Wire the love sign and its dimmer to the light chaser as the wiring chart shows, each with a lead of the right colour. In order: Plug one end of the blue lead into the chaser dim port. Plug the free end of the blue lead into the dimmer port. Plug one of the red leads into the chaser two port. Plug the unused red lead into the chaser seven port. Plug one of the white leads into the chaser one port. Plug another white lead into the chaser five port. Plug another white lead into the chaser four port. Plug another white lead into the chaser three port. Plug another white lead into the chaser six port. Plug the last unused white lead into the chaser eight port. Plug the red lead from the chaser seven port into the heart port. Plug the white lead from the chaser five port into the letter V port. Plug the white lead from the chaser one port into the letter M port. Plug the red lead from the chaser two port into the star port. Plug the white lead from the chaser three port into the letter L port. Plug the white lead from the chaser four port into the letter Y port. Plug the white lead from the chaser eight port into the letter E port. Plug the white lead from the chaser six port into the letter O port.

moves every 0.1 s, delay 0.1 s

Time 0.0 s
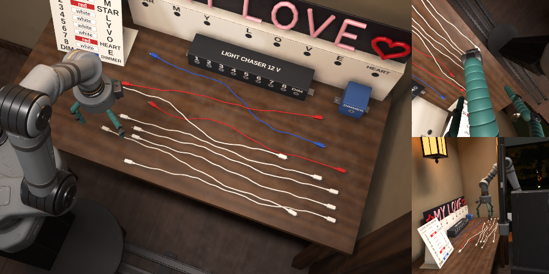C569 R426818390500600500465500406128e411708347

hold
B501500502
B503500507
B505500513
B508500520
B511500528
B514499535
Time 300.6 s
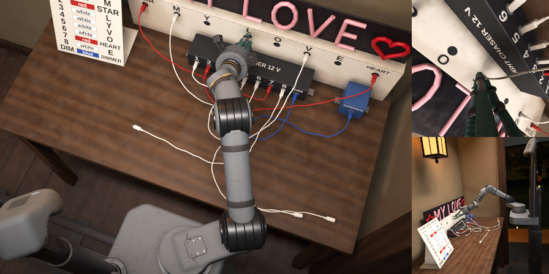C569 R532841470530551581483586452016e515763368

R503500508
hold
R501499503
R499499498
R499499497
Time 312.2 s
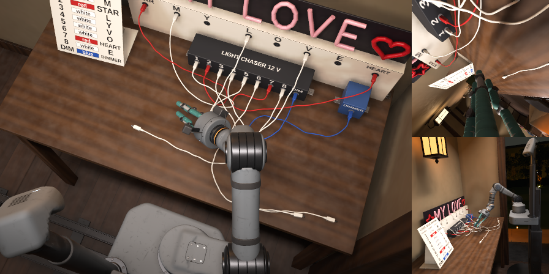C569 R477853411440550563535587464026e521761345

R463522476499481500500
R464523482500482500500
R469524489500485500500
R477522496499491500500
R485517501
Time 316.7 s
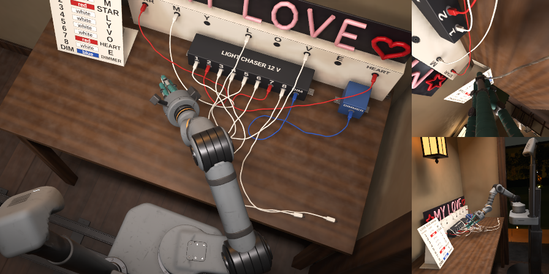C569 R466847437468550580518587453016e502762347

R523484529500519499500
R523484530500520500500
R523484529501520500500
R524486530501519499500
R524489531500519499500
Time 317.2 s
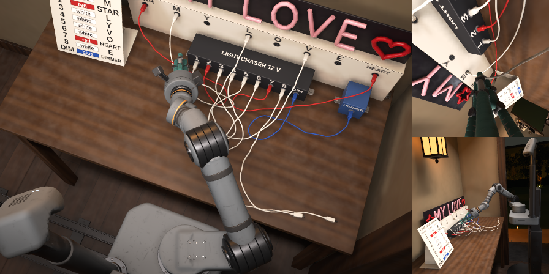C569 R479839452498550587500587450016e499761349

R523494534500520499500
R521499534501519499500
R518505534501517499500
R516508532501515499500
R512509526500509499500
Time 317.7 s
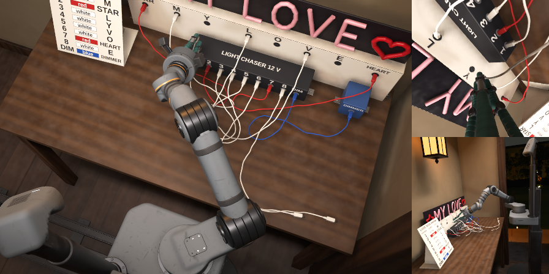C569 R491838469526550582484586452016e493763365

R508508520
R505505512501501500500
R503502506
R501501503
hold
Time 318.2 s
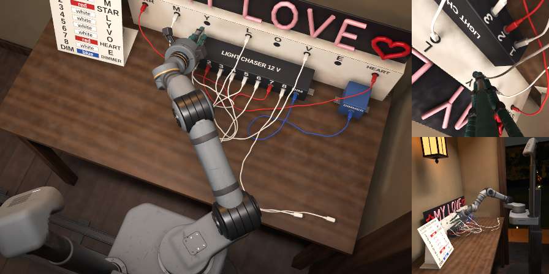C569 R494841477531550581481587454016e490769374

hold
hold
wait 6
R503500504500499500500e504504500
R506500508
R506501508500499500500
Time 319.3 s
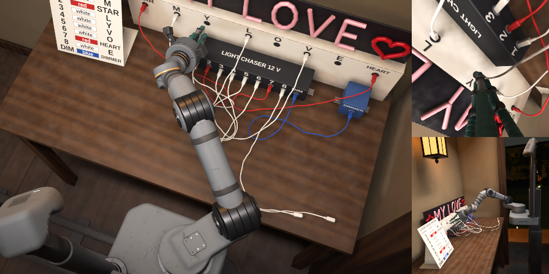C569 R495841478531550581482587453016e491770375

R503500507
R502500507
R503500509
R503500510
R504499511
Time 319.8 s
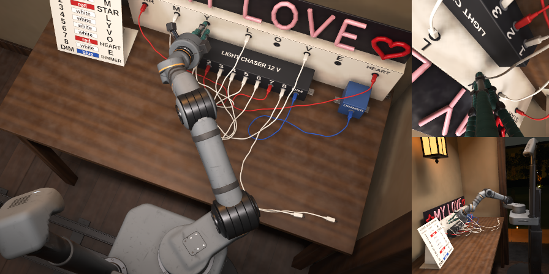C569 R497841482530550581482586453016e492771377

R504500511
R505500511
hold
R503499507
R501499502
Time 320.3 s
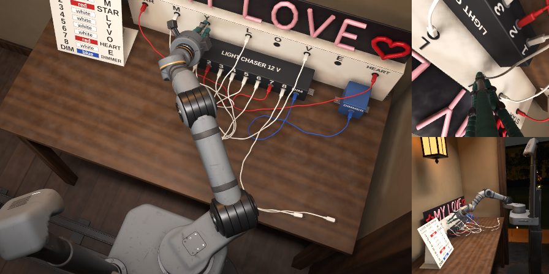C569 R497841484530551580482586452016e492771379

R500499497
R499499496
hold
hold
hold
hold
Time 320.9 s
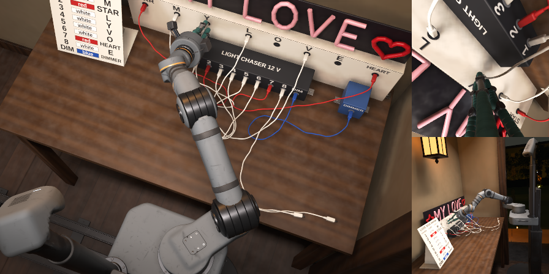C569 R497841483530550581482587454016e493772378

hold
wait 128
R499499497500500500510
R499499498
hold
hold
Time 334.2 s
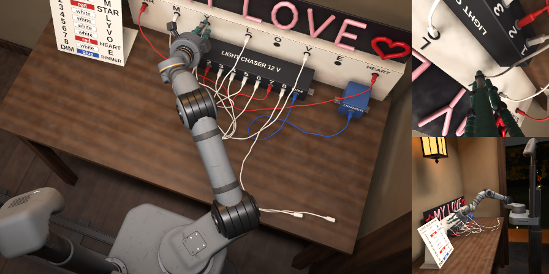C569 R497841483530549582483587454026e492772377

hold
R500499499
R499495497
R499490493
R502486483
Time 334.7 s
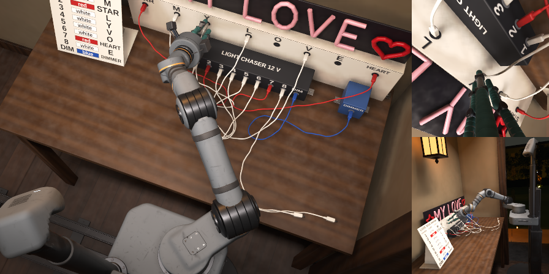C569 R497840482530550581482587454026e492771377

R507485473
R514490463
R522500456
R526507454499501500500
R527509454499503500500
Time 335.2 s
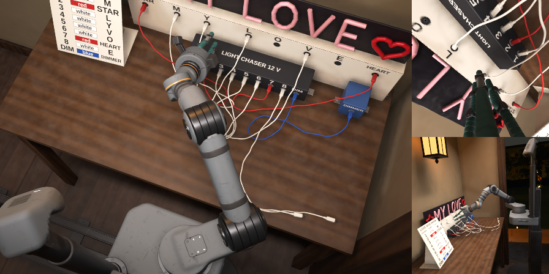C569 R504835464530549582483587454026e498762364

R527510454499508500500
R528511454499513500500e500497477
R529511454499516500500e496499482
R529511453499518500500
R529511454499518500500
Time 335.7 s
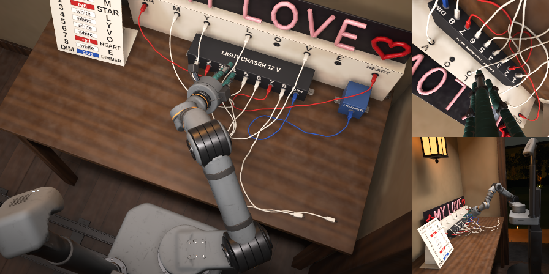C569 R518840438545550574474587458026e500759349

R529511454499519500500
R529511453500519500500
R528511452500519499500
R528511452499519499500e494501500
R528510452499519500500e495498505
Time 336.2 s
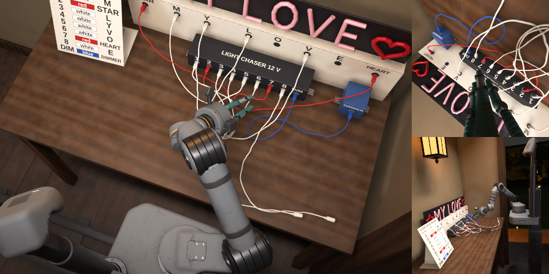C569 R532846412567550556461587469026e497759344

R529510453499519500500e497500506
R529510452499519499500
R528510452499519499500
R528510452500519500500e501504507
R528511452500519500500
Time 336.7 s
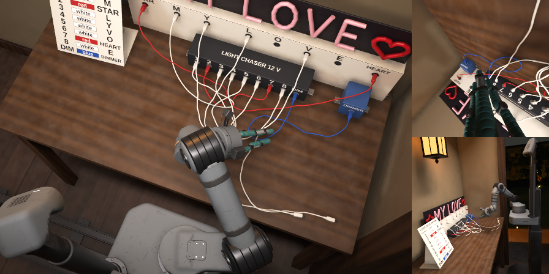C569 R547850386581550531453587483026e496759345

R528511452499519500500
R528510451499519500500
R527509451499519500500
R527510452500518500500
R527510453500518500500
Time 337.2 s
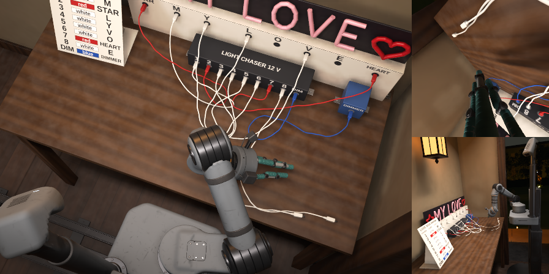C569 R561856360587550502450587499026e501761347

R527511453499518500500
R527513456499517500500e525512501
R528517462500515500500
R526519470500512500500
R520518482500507500500
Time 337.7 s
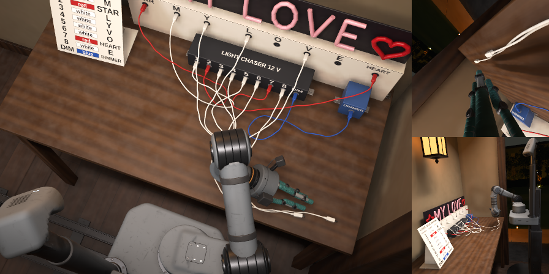C569 R575863336583550475452587514026e513767348

R514515492
R508510497
R504505499
R502502500
hold
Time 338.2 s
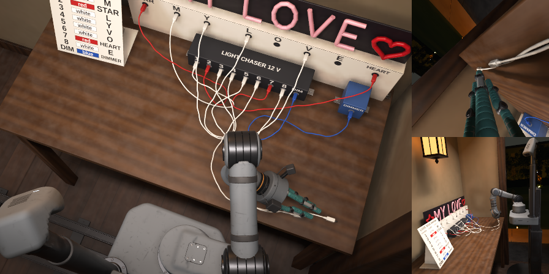C569 R581869333582550472453587516026e520774350

hold
hold
R509501498
R518503495500501500500
R525505491
R526507491
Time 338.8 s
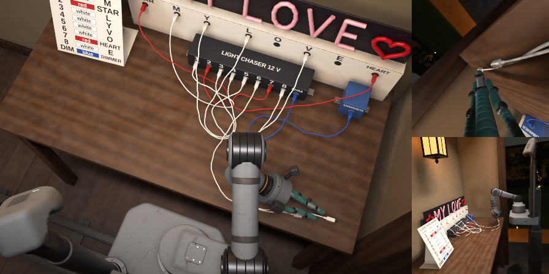C569 R585870331582550472453587516026e524774349

R520509493
R513511496
R507509499
R503507500
hold
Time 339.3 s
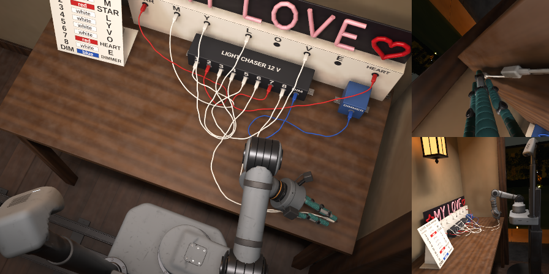C569 R594875328582550471453587516026e533779348

R500501500
hold
hold
R499501501500500500483
R498502502
R498502502
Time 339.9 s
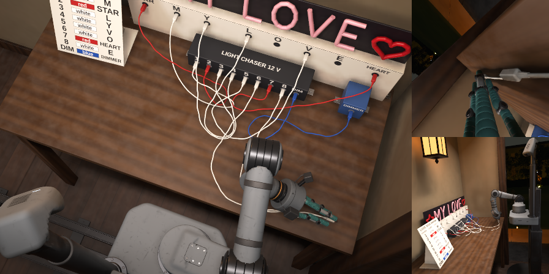C569 R594876328582550471453587517025e533780348

hold
hold
R500499500
R500495502
R500489504500499500500
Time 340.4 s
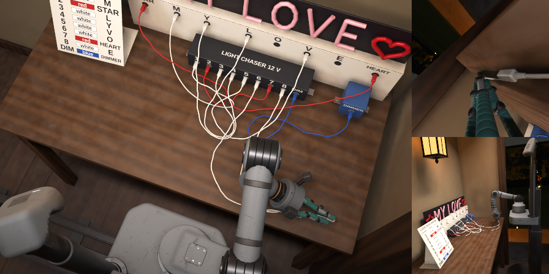C569 R594876329582550471453587517016e533780348

R500480509500495500500
R501472516500491500500e494474484
R501469523500487500500
R501471530500484499500
R501475537500482499500
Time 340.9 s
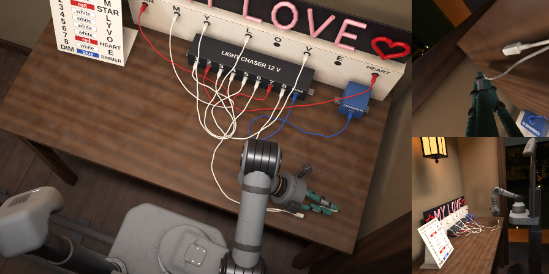C569 R594865335584551482450586511016e531769342

R501480541500482499500
R501484541500482500500
R502485542500482500500
R501485543500481500500
R500486543500481500500
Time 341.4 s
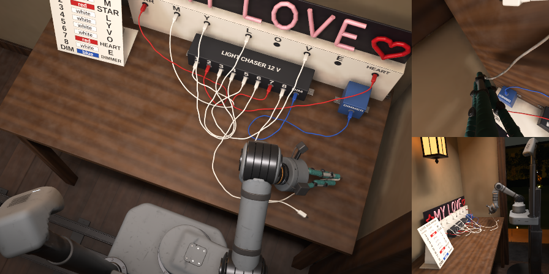C569 R595854357586550511450586493016e530759337

R500486543501481500500
R500485543501482500500
R500485543500481500500
R500486543500481500500
R500486542501481500500
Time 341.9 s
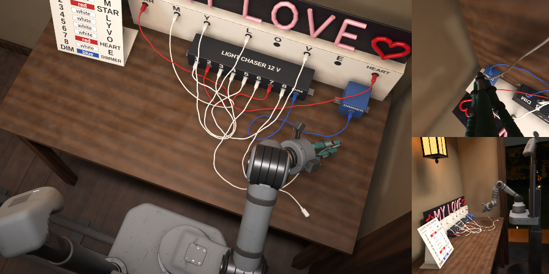C569 R596846380577550539455586476016e534754333

R500486542501482500500
R500485542500482500500
R500486542500481501500
R500488542501481501500
R502489542501481500500
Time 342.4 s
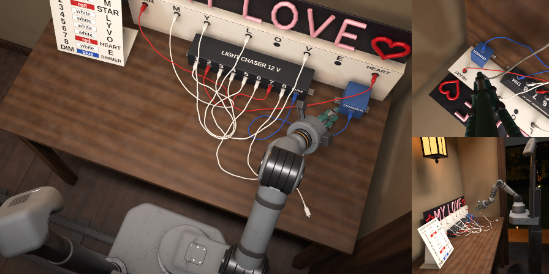C569 R596839404560551562466586463016e540751330

R503494543500481500500
R505499543500482500500
R509506540500485500500
R510510535500488501500
R509510527
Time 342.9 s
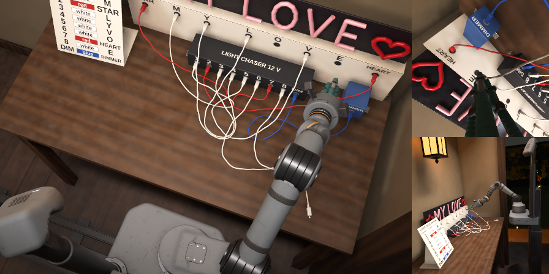C569 R599837427536551578480586454016e551757334

R507509519501498500500
R504505512
R503503506
hold
hold
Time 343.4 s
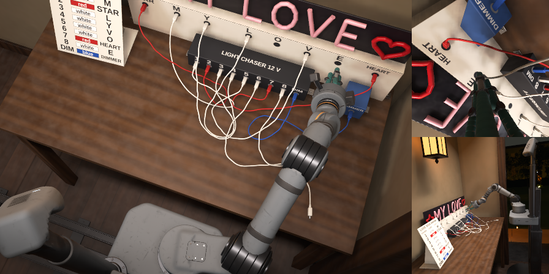C569 R602841437531550581482586453016e556763341

R500500500
hold
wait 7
R501501506
R502502512499500500500
R502502512
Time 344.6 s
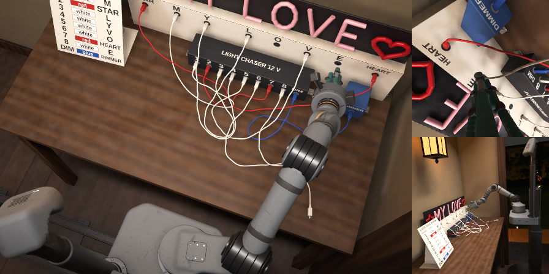C569 R602841438531550581482587453016e556764342

R502500508500500500500
R503499507
R504499508
R504500510
R505500512
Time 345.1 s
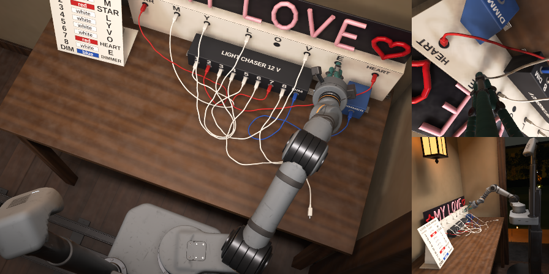C569 R604841442530551580482586452016e557765346

R505500512
R504500512
hold
R503499508
R501499503
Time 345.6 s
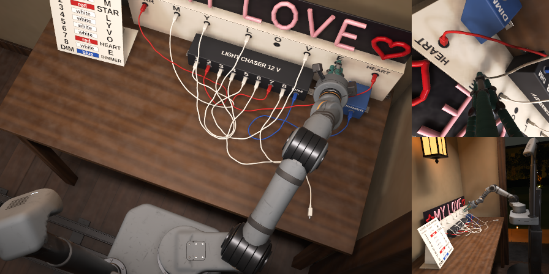C569 R604841444530552580481585451016e557766348

R500500498
R499500497
hold
hold
hold
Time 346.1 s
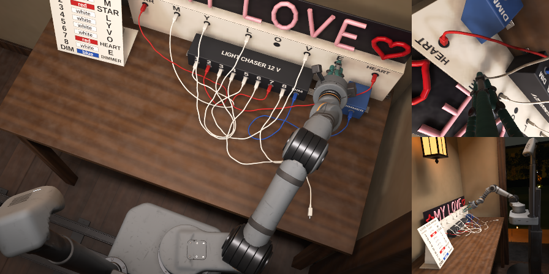C569 R604841444531550581482586453016e557766347

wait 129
R500499498500500500510
R500499499
hold
hold
hold
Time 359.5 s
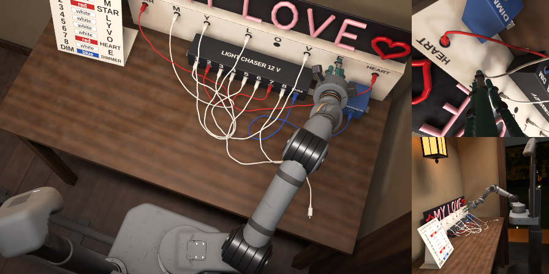C569 R604841444531550581482586453026e557766346

R499500499
R498495497
R498490494500501500500
R496487487500505501500e490490486
R494486481500510501500
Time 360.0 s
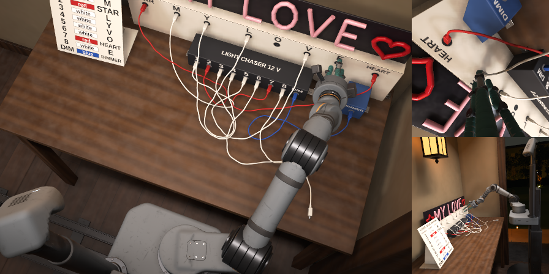C569 R604838442532550580481586453026e556764345

R492489479500513501500
R492494481500514500500e480480499
R494498481499515500500e481477506
R495499478499517500500
R494499474500520500500
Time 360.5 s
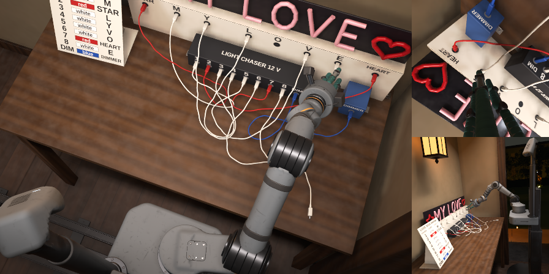C569 R600834431550551570469586460026e546755341

R493499473499520500500
R493502474499520500500
R493504474499520500500
R493505474499520500500
R493506474499520500500
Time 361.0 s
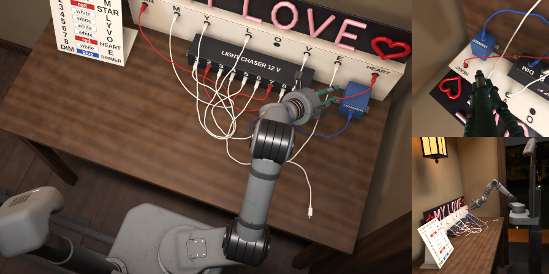C569 R595834416571551548457586472026e535749346

R492508474500521500500
R492509474500521500500
R493510474499520500500
R493510475499520500500
R492511476500520500500
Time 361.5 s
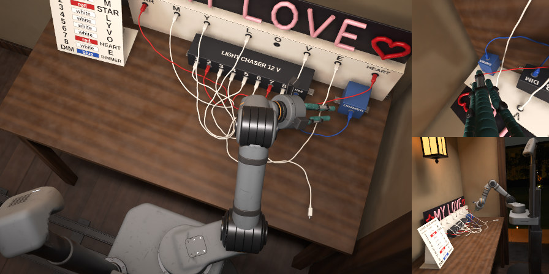C569 R591838402583552520449585489026e527750355

R492512476500520500500
R493512475499520500500
R493512475499520500500
R492512476500520499500
R492511476500520499500
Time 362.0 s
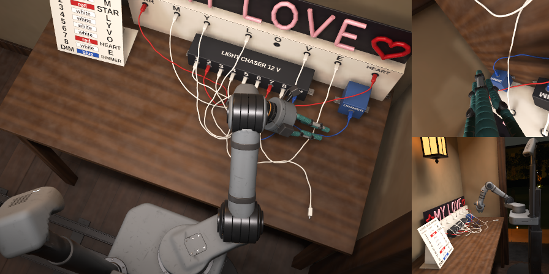C569 R587845388584553488448585508026e522754366

R492511476500519500500
R492512476500519501500e503513513
R492512476500519500500e504514512
R492511475499519500500e506513511
R491511476499519501500
